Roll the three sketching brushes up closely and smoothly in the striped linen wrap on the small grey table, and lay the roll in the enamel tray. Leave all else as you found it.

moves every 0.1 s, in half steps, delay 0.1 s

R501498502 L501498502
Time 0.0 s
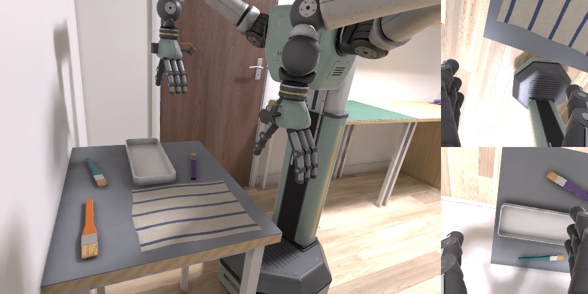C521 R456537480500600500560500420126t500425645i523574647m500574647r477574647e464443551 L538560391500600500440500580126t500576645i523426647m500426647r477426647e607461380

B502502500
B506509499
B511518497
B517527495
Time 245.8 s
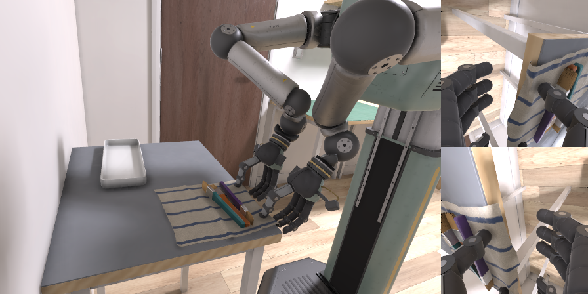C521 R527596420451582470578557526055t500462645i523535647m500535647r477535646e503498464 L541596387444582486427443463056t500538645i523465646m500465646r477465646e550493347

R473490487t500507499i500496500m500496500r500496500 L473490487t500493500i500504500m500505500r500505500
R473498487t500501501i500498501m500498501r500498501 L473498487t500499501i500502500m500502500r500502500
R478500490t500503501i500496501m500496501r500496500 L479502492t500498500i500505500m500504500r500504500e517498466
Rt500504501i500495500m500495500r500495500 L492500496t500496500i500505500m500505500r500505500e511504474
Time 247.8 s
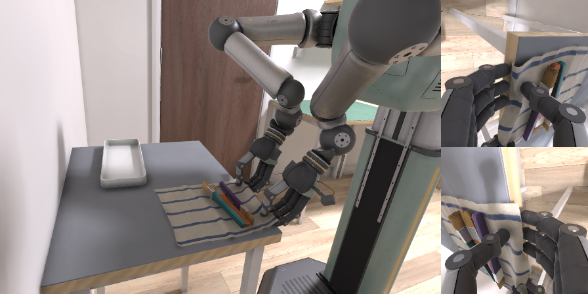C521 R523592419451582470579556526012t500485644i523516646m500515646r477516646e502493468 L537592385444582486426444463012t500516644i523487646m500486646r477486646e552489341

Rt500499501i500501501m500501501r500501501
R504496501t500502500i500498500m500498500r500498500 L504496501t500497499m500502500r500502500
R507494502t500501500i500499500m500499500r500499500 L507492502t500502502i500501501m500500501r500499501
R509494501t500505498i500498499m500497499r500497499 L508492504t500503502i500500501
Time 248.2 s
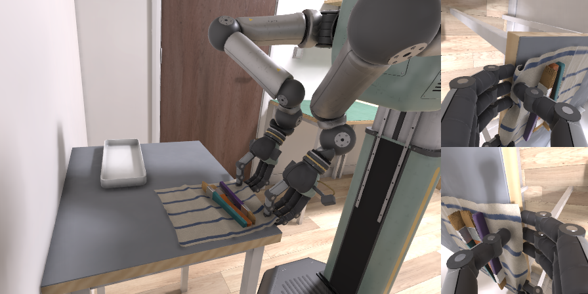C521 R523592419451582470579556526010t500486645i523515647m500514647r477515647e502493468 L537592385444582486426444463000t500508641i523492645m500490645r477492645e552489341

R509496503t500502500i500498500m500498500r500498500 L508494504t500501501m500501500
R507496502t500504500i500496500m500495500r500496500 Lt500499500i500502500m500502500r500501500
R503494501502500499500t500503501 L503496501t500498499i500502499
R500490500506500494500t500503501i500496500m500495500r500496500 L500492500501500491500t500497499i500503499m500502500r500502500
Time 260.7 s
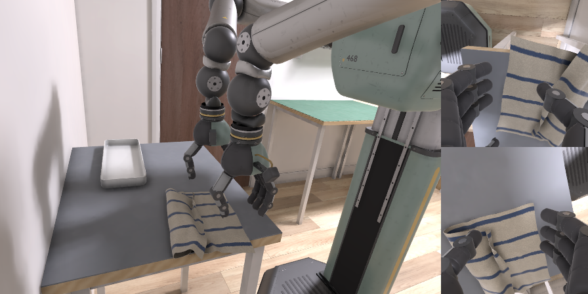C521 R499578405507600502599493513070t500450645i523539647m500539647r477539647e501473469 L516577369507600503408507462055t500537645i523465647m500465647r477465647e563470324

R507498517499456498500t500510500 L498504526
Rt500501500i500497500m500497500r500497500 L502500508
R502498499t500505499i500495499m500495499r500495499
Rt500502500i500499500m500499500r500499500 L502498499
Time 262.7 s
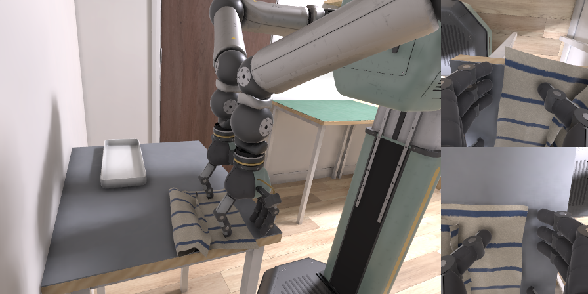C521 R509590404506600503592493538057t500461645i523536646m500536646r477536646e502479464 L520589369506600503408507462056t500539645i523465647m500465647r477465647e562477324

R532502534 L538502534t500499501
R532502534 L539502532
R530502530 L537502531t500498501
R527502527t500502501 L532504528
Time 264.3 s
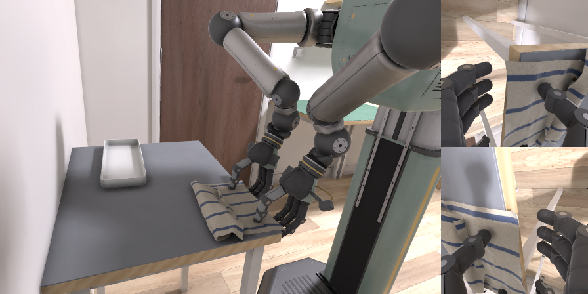C521 R523596416455585473581552528057t500461645i523536646m500536646r477536646e501490467 L537596382450585487423449463057t500539645i523465647m500465647r477465647e558489331

R504504501 L504504505498500507500
Rt500505500 Lt500495500
Rt500505500 Lt500495500
R505502503
R508502504t500505500 L505502503t500495500
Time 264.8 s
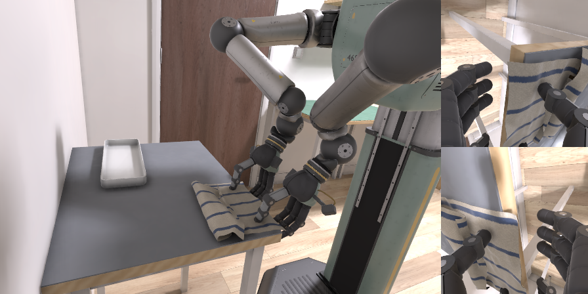C521 R523596416451582470578556526057t500461645i523536646m500536646r477536646e503494463 L537596382444582486426443463056t500539645i523465647m500465647r477465647e556494335

R509502503t500506500 L508502504
R509502503 L510502505t500494500
R508500504t500503500i500498500m500498500r500498500 L510500505t500497500i500502500m500502500r500502500
R503496503i500499500m500499500r500499500 L505494503t500496500
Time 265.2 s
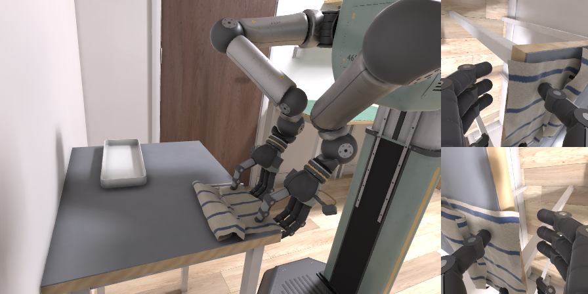C521 R524596416451582470578557526057t500461645i523536646m500536646r477536646e503495462 L538596383444582486426443464057t500539645i523465647m500465647r477465647e556494335

R498490501t500506499i500497500m500497500r500497500 L498490501t500492499i500504499m500504499r500504499
R493488498500500500500t500507499i500497500m500497500r500497500 L493488498t500488498i500506499m500506499r500506499
R490492495t500507499i500496500m500496500r500496500 L489492497t500499500i500502500m500502500r500503500
R490496495t500500501i500499500m500499500r500499500 L488494495t500499501i500503501m500503501r500503501
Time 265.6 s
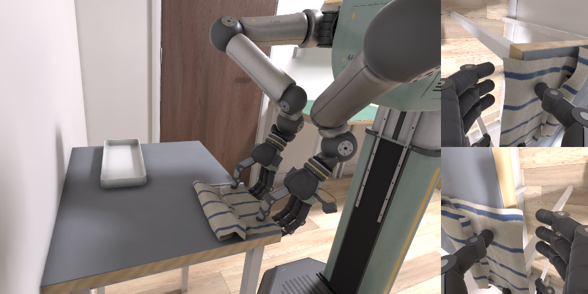C521 R523595416451582471578556526050t500466645i523533646m500534647r477534646e503493463 L537595382445582486426444463046t500533644i523468646m500468646r477469646e556493334

R492496496t500502501i500497500m500496500r500497500 L492496496t500499500i500500501m500500501r500500501
R498494501t500504500i500495500m500495500r500495500 L500496500t500493499i500503500m500503500r500502500
R503494503t500505500m500495500 L504494501t500498500r500503500
R508494504t500505500i500495500m500495500r500495500 L507494502t500496501i500505500m500506500r500506500
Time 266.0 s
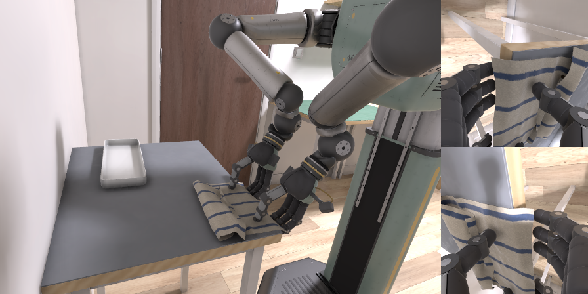C521 R521595415451582471579556526043t500469645i523530646m500530647r477530646e502492465 L535594381445582486426444463042t500530644i523470647m500470647r477470647e557491333

R507494502t500505500i500495500m500495500r500495500 L508494504t500496501i500505500
R507494502t500505500i500495500m500495500r500495500 L508494504i500505500m500505500r500506500
R508494504t500505500i500495500m500495500r500495500 L506494505t500495500i500505500m500505500r500506500
R508496504t500505500i500495500m500495500r500495500 L506494505t500495500i500505500m500505500r500505500
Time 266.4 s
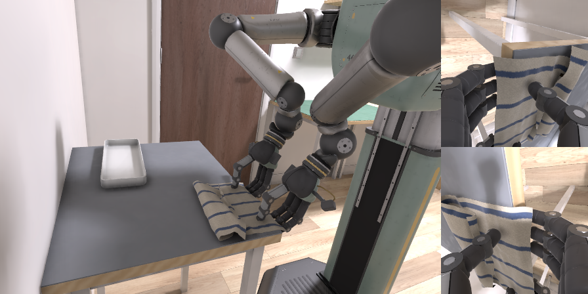C521 R522594416451582471579556526032t500474645i523524646m500524647r477524646e502491464 L536593382445582486426444463032t500526645i523476647m500476647r477476647e557491333

R507496502t500505500i500495500m500495500r500496500 L508496504t500495500i500505500m500505500r500505500
R507494502t500505500i500495500m500495500r500495500 L507496502t500495500i500505500m500505500r500504500
R507494502t500505500i500495500m500495500r500496500 L507494502t500495500i500505500m500505500r500505500
R507494502t500505500i500495500m500495500r500495500 L507494502t500495500i500505500m500505500r500504500
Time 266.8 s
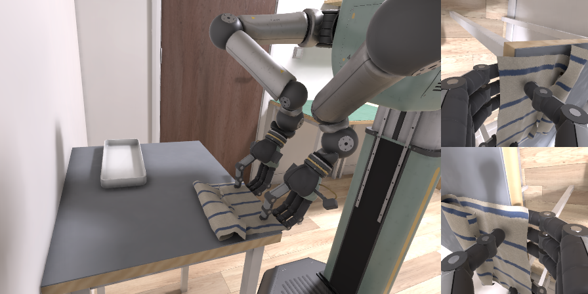C521 R523593416451582471579556526020t500480645i523518646m500518647r477519646e503492463 L537593382445582486426444463021t500520645i523481647m500482647r477482647e556491334

R508496504t500505500i500495500m500495500r500495500 L508494504t500498499i500501499m500502499r500502499
R508496504t500505500i500495500m500495500r500495500 L506494505t500493498i500503499m500504499r500504499
R508494504t500505500i500495500m500495500r500495500 L506496505t500497500i500503500m500503500r500504500
R507494502t500505500i500495500m500495500r500495500 L507494502t500497501i500503501m500504501r500504501
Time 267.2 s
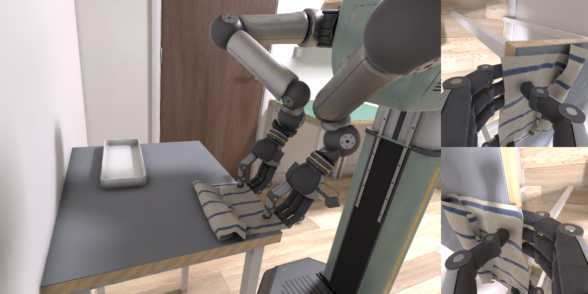C521 R524592417451582471578556526009t500485645i523512647m500512647r477513646e503492462 L538592383445582486426444463012t500516644i523485646m500486646r477486646e555491335

R505494503t500505500i500495500m500495500r500495500 L507494502t500497501i500503501m500504501r500504501
Rt500505500i500495500m500495500r500495500 L505496503t500496500i500505500m500505500r500506500
R503494501502500499500t500505500i500495500m500495500r500495500 L503496501499500498500t500495500i500505500m500506500r500507500
R500490500508500491500t500505500i500495500m500494500r500495500 L500490500503500489500t500495500i500506500m500506500r500507499
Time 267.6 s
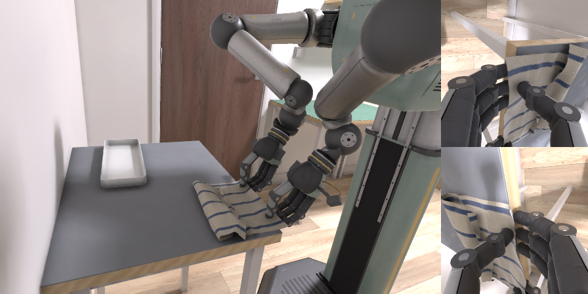C521 R525591417451582471579556526000t500490645i523507647m500507647r477508647e503491461 L539591383445582486426444463003t500512645i523489647m500491647r477492647e555491336

R499484496511498482500t500506499i500495500m500493499r500495500e484462549 L496484499506500479500t500495500i500505500m500506500r500506499
R496478493515496474500t500503499i500499500m500496498r500499500e483450560 L492476500508502470500t500494500i500506500m500507499
R494474494518496471500t500509496i500497499m500492497r500497499 L492474500507504469500t500495500i500506500m500504499e527452458
R497480497511498482500t500514493i500495497m500489495r500495497 L494480502506502479500t500493497i500503499m500507497r500503499e515468472
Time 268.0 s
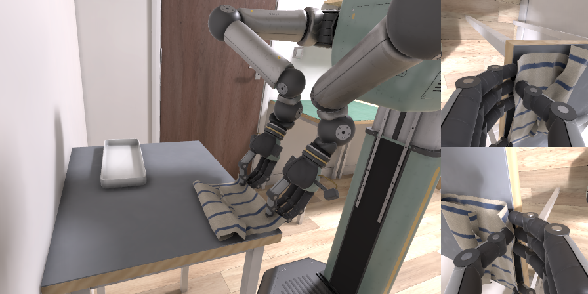C521 R524589416461589477584544531000t500491646i523502647m500507649r477503647e501484469 L538588383457589489419456462000t500510646i523496647m500493649r477499647e559484328

R500492500504500492500t500517492i500493497m500487495r500494497 Lt500487494i500505497m500511495r500505498
Lt500483491i500506496m500514494r500507497
Rt500515493 Lt500484492i500505498
Ri500499500
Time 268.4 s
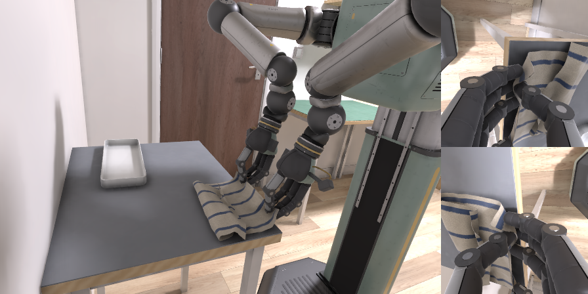C521 R524586416470594481587535534000t500493645i523496644m500508649r477498644e500481473 L538586383465593492415465462000t500508646i523502644m500492649r477503645e561480325

Li500501500
hold
R498494501 L499496498499500498500
R486482494503500495500 L485482492500502494500
R469468487505500490500 L467468487503502489500
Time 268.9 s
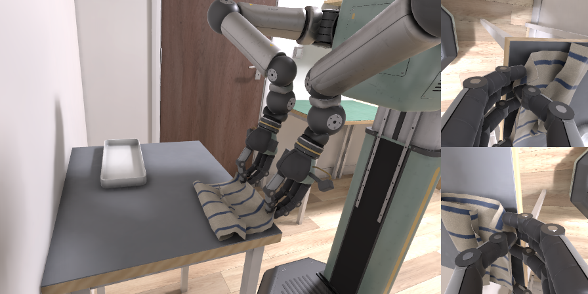C521 R523586416470593481587535534000t500493646i523495644m500508649r477498644e500480473 L537586383466594492414465462000t500508646i523504644m500492649r477504645e561480325

R452454481507500489500 L452456481504500486500
R443450478509500489500 L440450477504500486500
R434458475509500489500 L433456473503502489500
R428470472507500487500 L430470469502502487500e503476501
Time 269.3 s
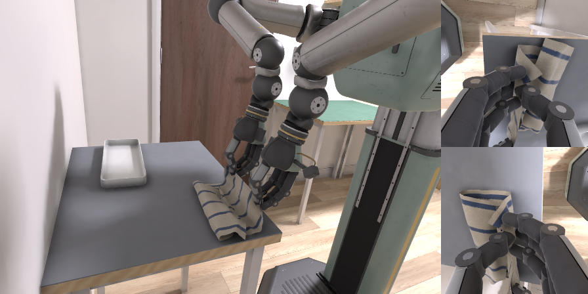C521 R514578412477596486590526535000t500493646i523495644m500508649r477498644e500473478 L527577379475597494411474462000t500508646i523504644m500492649r477504645e565473321

R423486469507500487500 L425486467502500487500
R422502470507500489500 L421500468502500487500
R426518471507500489500e503510463 L423516469502502487500
R430530471507500489500 L428528470503502489500
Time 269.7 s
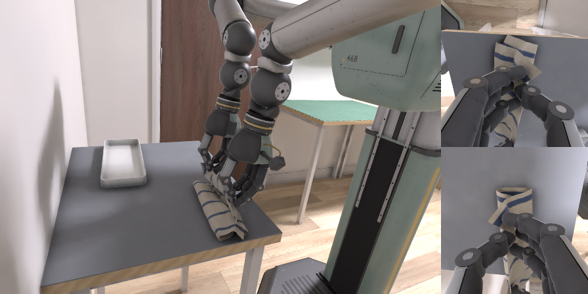C521 R498574406487599492592516536000t500493646i523495644m500509649r477498644e500471477 L511574372484599496409484462000t500508646i523504644m500492649r477504645e564470323

R438538475507502489500 L437538473503500489500
R448540481507502489500 L449540478502500487500
R464536486507500489500 L464536484502502487500
R479528492506500492500t500514493i500501500 L478528490503502491500i500499500r500502499
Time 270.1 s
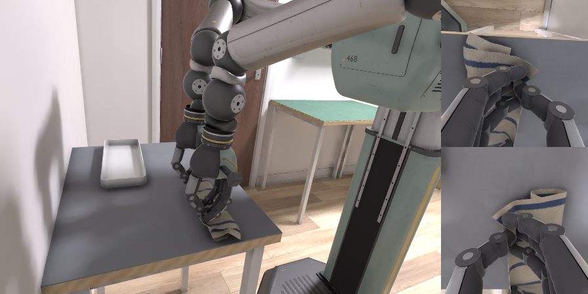C521 R484582400496600497593505536000t500493646i523495644m500509649r477498644e501477467 L497582367495600499407495463000t500508646i523504644m500492649r477504645e557476332

R491514497t500507496i500506501m500492496r500503501 L490514495501500496500t500492495i500494501m500508496r500496500
R496502499501500502500t500504498i500507502m500493497r500504502 L497502497498500501500t500495497i500494502m500506497r500495501
R497498499499500504500t500497499i500512502m500499497r500509502 L497498499497500505500t500502499i500489503m500500498r500489502
R495498497497500505500t500499500i500506502m500496498r500506502 L495498497498498507500t500500499i500494502m500503498r500493502
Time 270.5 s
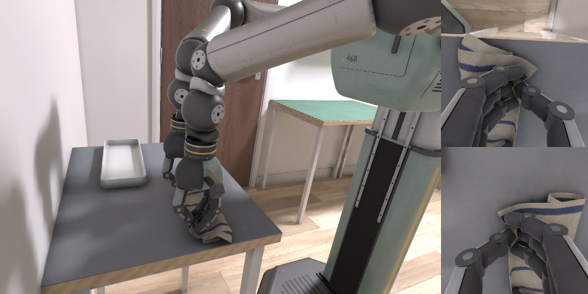C521 R480586399499600500593501536000t500493645i523499645m500509649r477501645e502480462 L493586365499600500407499464000t500508645i523500645m500492648r477501645e554480337

R490500495496500508500t500496500i500507501m500500498r500507501 L491500497498498507500t500503500i500493501m500499498r500492501
R484500495495500512500t500498500i500503501m500499498r500503500 L484500495497500509500t500502500i500497500m500501498r500497500
R481502491494500514500t500494500i500505500m500503498r500505500 L479502492494500514500t500505500i500495500m500497498r500495500
R476500491492500515500t500498500i500502500m500501500r500501500 L476500491493500517500t500502500i500498500m500499500r500498500
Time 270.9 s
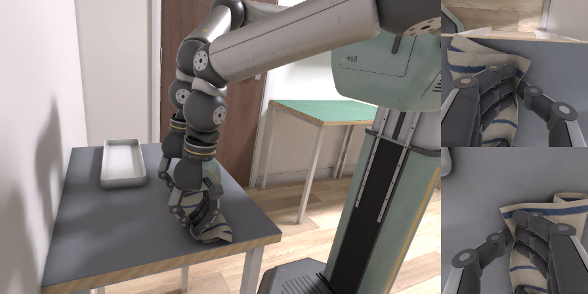C521 R477586398494600498593507536001t500490645i523508647m500508647r477508647e502480462 L490586364494600498407494463001t500510645i523492646m500492646r477492647e555480336

R476496491494500514500t500496500i500504500m500504501r500504500 L478496490493500517500t500504500i500495500m500495501r500496500
R479490492494500514500t500499500i500502500m500502501r500502500 L479490492494500514500t500502500i500497500m500498501r500498500
R486476494495500512500t500496500i500505500m500505500r500505500 L486476494497500509500t500505500i500495500m500495500r500495500
R493466498498500507500t500493500i500508500m500508500r500507500 L492466496498500507500t500507500i500493500m500493500r500492500e503478497
